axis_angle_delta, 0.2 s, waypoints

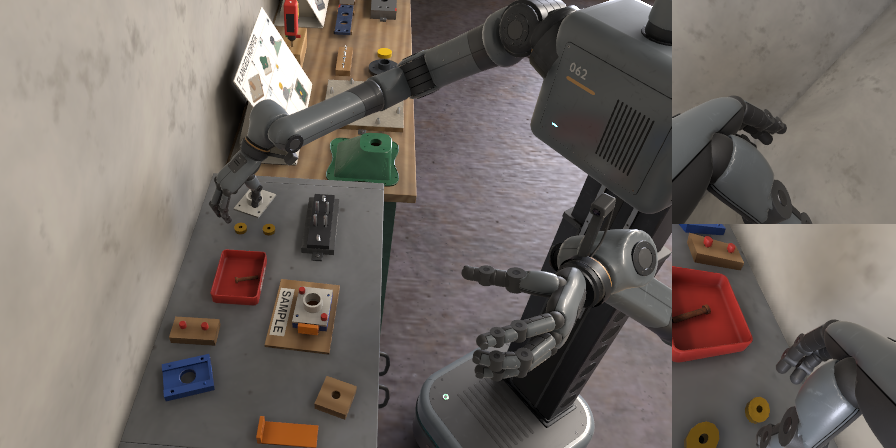R 591 -479 977, -1 -1 -100, 100 5 -1, 56, tips 16 10 124, 27 83 125, 6 83 125, -13 40 67. L 553 189 1356, 83 -55 -7, -55 -82 -13, 96, tips 17 13 122, 29 -106 123, 6 -107 125, -18 -107 121. Base. Camera 902 435 1890, -37 -59 -71, -86 52 1

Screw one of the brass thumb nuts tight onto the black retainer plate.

right position: 0.4 -0.1 -2.6; rotation: -0.01 -0.41 0.91 0.8; gripper: 5.6; thumb: 0.0 -0.1 0.0; index: 0.0 0.0 0.0; middle: 0.0 0.1 0.0; ring: 0.0 0.0 -0.1
left position: -0.1 0.0 0.0; rotation: -0.29 -0.91 -0.30 0.1
base: 0.0 0.0 0.0
